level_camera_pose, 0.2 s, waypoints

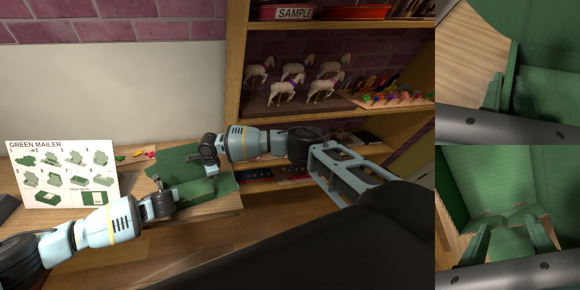R -37 561 406, -2 100 2, -31 -3 95, 52. L -246 606 352, -33 73 60, 93 16 33, 17. Base. Camera 632, 0 66 75, 100 0 0
R491640352498600502469497595052 L438651338467573560593516533017 B500500500

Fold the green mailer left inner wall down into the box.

R490641352498600502469497595052 L438652339466572561593516532014
